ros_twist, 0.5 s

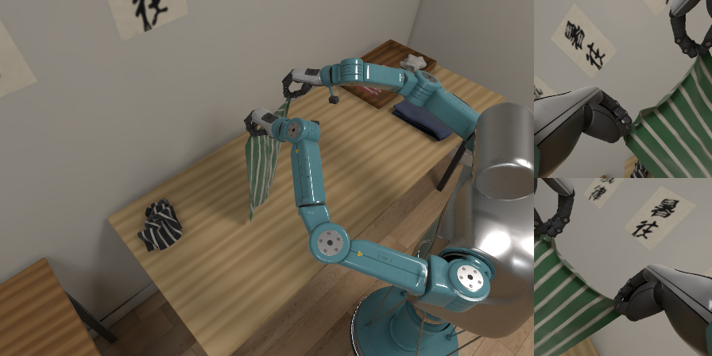R 707 -118 453, 46 7 -88, 87 14 47, 0, tips 15 44 122, 21 55 125, 5 54 124. L 709 82 451, 46 -9 -89, -87 16 -47, 0, tips 15 -45 122, 22 -56 125, 4 -52 123. Base. Camera 245 739 1223, 34 -53 -78, -85 -53 -2

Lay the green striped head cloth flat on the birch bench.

right_twist: {linear: {x: 0.000, y: 0.000, z: 0.000}, angular: {x: 0.00, y: 0.00, z: 0.00}}
right_gripper: {position: 0.000}
right_thumb: {thumb_x: 0.000, thumb_y: 0.000, thumb_z: 0.000}
right_index: {index_x: 0.000, index_y: 0.000, index_z: 0.000}
right_middle: {middle_x: 0.000, middle_y: 0.000, middle_z: 0.000}
left_twist: {linear: {x: 0.000, y: 0.000, z: 0.000}, angular: {x: 0.00, y: 0.00, z: 0.00}}
left_gripper: {position: 0.000}
left_thumb: {thumb_x: 0.000, thumb_y: 0.000, thumb_z: 0.000}
left_index: {index_x: 0.000, index_y: 0.000, index_z: 0.000}
left_middle: {middle_x: 0.000, middle_y: 0.000, middle_z: 0.000}
cmd_vel: {linear: {x: -0.011, y: -0.008}, angular: {z: -0.485}}
